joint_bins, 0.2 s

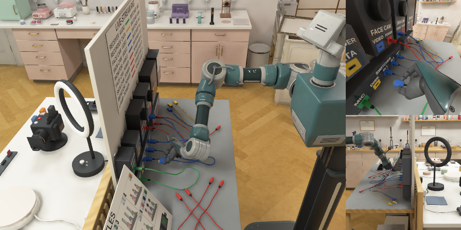R joints 95 5 -120 86 -117 98 8, 608 -23 93, 58 -4 -81, -4 -100 1, 7, tips 15 30 125, 16 61 126, 6 45 63, -10 43 56, -22 42 51. Torso joints 733. Base. Camera 576 896 972, 0 -81 -58, -100 3 -3

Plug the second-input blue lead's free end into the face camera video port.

114 121 121 121 117 121 137 0 128 128 128 128 128 128 128 128 129 128 128 128 128 128 128 128 128 128 128
